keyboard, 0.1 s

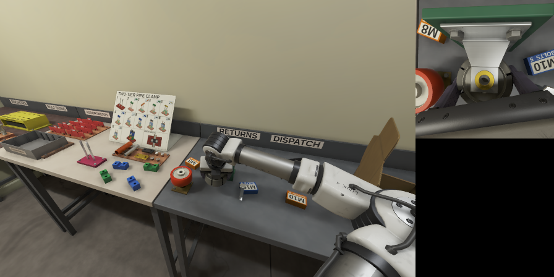R 33 438 467, 3 91 42, 100 0 -7, 89. Base. Camera 515, 0 49 87, 100 0 0

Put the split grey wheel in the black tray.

> a3 s9 x6
